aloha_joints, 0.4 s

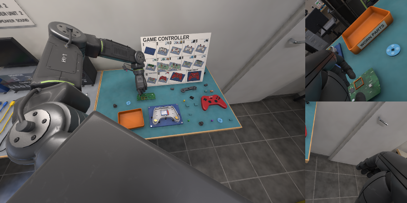R joints -62 68 90 125 88 -81 13, 350 -455 290, 0 0 -100, 100 0 0, 81, tips 13 -10 103, 18 89 104, 3 89 105, -11 90 102, -24 88 86. L joints 97 53 -131 87 134 -74 -126, 416 292 42, -1 -1 -100, 77 64 -1, 15, tips 14 -20 90, 14 -59 91, 5 -37 62, -8 -34 55, -18 -33 50. Torso joints 764. Base. Head 29 59. Camera 112 33 568, 45 25 -85, 48 -88 0
[1.695, 0.923, -2.278, 1.511, 2.340, -1.293, -2.207, 0.19, 0.014, -0.020, 0.090, 0.014, -0.059, 0.091, 0.005, -0.037, 0.062, -0.008, -0.034, 0.055, -0.018, -0.033, 0.050, -1.082, 1.193, 1.564, 2.178, 1.533, -1.411, 0.233, 1.00, 0.013, -0.010, 0.103, 0.018, 0.089, 0.104, 0.003, 0.089, 0.105, -0.011, 0.090, 0.102, -0.024, 0.088, 0.086, 0.764, 0.000, 0.000, 0.000, 0.502, 1.024]

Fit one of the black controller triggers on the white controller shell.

[1.594, 0.951, -2.203, 1.303, 2.407, -1.286, -2.181, 0.19, 0.013, -0.020, 0.091, 0.014, -0.059, 0.091, 0.005, -0.037, 0.062, -0.008, -0.034, 0.055, -0.017, -0.032, 0.049, -1.062, 1.190, 1.544, 2.180, 1.526, -1.415, 0.231, 1.00, 0.013, -0.010, 0.103, 0.018, 0.089, 0.104, 0.003, 0.089, 0.105, -0.011, 0.090, 0.102, -0.024, 0.088, 0.086, 0.765, 0.000, 0.000, 0.000, 0.502, 1.023]
